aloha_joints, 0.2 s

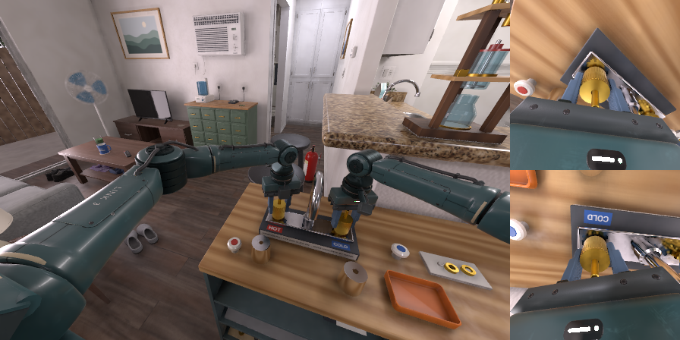R joints 88 19 -93 66 90 -86 -152, 567 -106 77, 0 0 -100, -33 94 0, 43. L joints 89 17 -96 65 91 -84 75, 568 95 76, 0 0 -100, 46 -89 0, 44. Torso joints 325. Base. Camera 115 28 497, 81 27 -51, 32 -95 0
[1.555, 0.301, -1.669, 1.136, 1.597, -1.472, 1.308, 0.40, 1.533, 0.333, -1.625, 1.155, 1.567, -1.498, -2.656, 0.39, 0.325, 0.000, 0.000, 0.000]

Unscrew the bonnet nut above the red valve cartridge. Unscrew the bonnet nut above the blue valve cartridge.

[1.555, 0.301, -1.669, 1.136, 1.597, -1.472, 1.308, 0.53, 1.533, 0.333, -1.625, 1.155, 1.567, -1.498, -2.647, 0.53, 0.325, 0.000, 0.000, 0.000]
